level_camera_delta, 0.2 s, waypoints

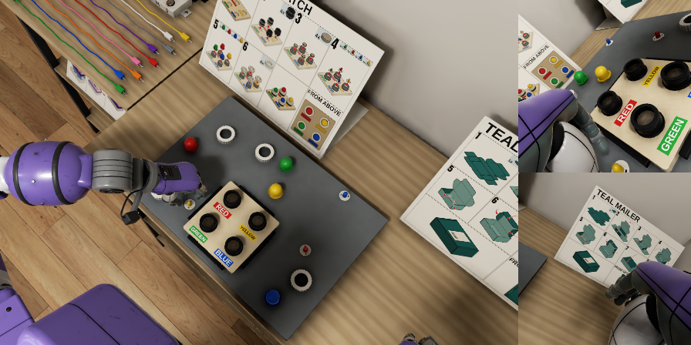R 180 719 17, 0 100 0, 77 0 63, 96, tips 15 -12 123, 21 106 124, 4 106 125, -13 107 122. L -158 925 362, 0 100 0, -93 0 -36, 14, tips 15 -26 124, 15 -68 125, 7 -43 74, -10 -40 66. Base. Camera 987, 0 91 42, 100 0 0

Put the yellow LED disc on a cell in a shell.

L500509501500499500494t500495500i500503500m500500500r500500500 B500500500
